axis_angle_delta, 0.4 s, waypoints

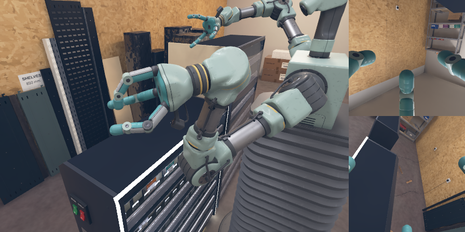R 524 -49 528, 23 93 -29, 97 -21 12, 142, tips 0 -82 147, 71 41 147, -71 41 147. L 337 670 470, 65 74 -17, -68 47 -55, 63, tips 0 54 147, 47 -28 147, 8 4 130. Camera 57 902 616, 48 -76 -45, -85 -53 0

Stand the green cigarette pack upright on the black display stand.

right position: 0.1 0.0 -0.1; rotation: 0.98 0.16 0.08 0.1
left position: 3.2 -2.2 -4.2; rotation: 0.36 0.93 -0.11 30.0; gripper: 6.2; thumb: 0.0 0.0 0.0; index: 0.1 0.0 0.0; middle: 0.0 0.0 0.0
